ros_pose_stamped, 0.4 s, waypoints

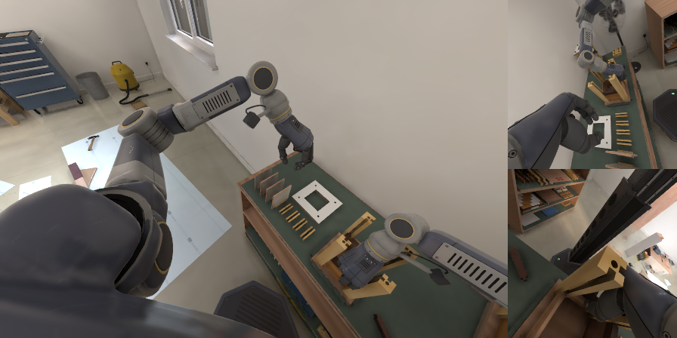R 305 -200 149, 12 -6 -99, -88 46 -14, 11, tips 14 32 124, 23 58 125, 6 58 125, -10 43 56, -22 42 50. L 454 70 387, 0 0 -100, 4 100 0, 20, tips 15 -29 124, 23 -64 125, 6 -64 125, -10 -41 66, -22 -39 60. Base. Camera 104 32 753, 59 27 -76, 41 -91 0
right_pose: {position: {x: 0.3048, y: -0.2005, z: 0.1487}, orientation: {x: -0.517, y: 0.853, z: -0.059, w: 0.036}}
right_gripper: {position: 0.0112}
right_thumb: {thumb_x: 0.0142, thumb_y: 0.0319, thumb_z: 0.1242}
right_index: {index_x: 0.0233, index_y: 0.0584, index_z: 0.1250}
right_middle: {middle_x: 0.0055, middle_y: 0.0579, middle_z: 0.1253}
right_ring: {ring_x: -0.0101, ring_y: 0.0426, ring_z: 0.0556}
right_little: {little_x: -0.0222, little_y: 0.0417, little_z: 0.0505}
left_pose: {position: {x: 0.4543, y: 0.0698, z: 0.3869}, orientation: {x: -0.021, y: -1.000, z: 0.001, w: 0.001}}
left_gripper: {position: 0.0197}
left_thumb: {thumb_x: 0.0150, thumb_y: -0.0294, thumb_z: 0.1241}
left_index: {index_x: 0.0233, index_y: -0.0637, index_z: 0.1249}
left_middle: {middle_x: 0.0064, middle_y: -0.0643, middle_z: 0.1253}
left_ring: {ring_x: -0.0103, ring_y: -0.0407, ring_z: 0.0663}
left_little: {little_x: -0.0215, little_y: -0.0385, little_z: 0.0598}
base: {forward: 0.0000, left: 0.0000, turn_left: 0.000}

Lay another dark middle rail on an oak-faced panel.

right_pose: {position: {x: 0.3047, y: -0.2006, z: 0.1641}, orientation: {x: -0.517, y: 0.853, z: -0.059, w: 0.036}}
right_gripper: {position: 0.0160}
right_thumb: {thumb_x: 0.0144, thumb_y: 0.0290, thumb_z: 0.1245}
right_index: {index_x: 0.0238, index_y: 0.0619, index_z: 0.1253}
right_middle: {middle_x: 0.0056, middle_y: 0.0613, middle_z: 0.1257}
right_ring: {ring_x: -0.0106, ring_y: 0.0421, ring_z: 0.0562}
right_little: {little_x: -0.0218, little_y: 0.0417, little_z: 0.0503}
left_pose: {position: {x: 0.4545, y: 0.0696, z: 0.3867}, orientation: {x: -0.022, y: -1.000, z: 0.001, w: 0.001}}
left_gripper: {position: 0.0199}
left_thumb: {thumb_x: 0.0151, thumb_y: -0.0291, thumb_z: 0.1241}
left_index: {index_x: 0.0234, index_y: -0.0638, index_z: 0.1249}
left_middle: {middle_x: 0.0064, middle_y: -0.0644, middle_z: 0.1253}
left_little: {little_x: -0.0212, little_y: -0.0386, little_z: 0.0600}
base: {forward: 0.0001, left: 0.0001, turn_left: 0.000}
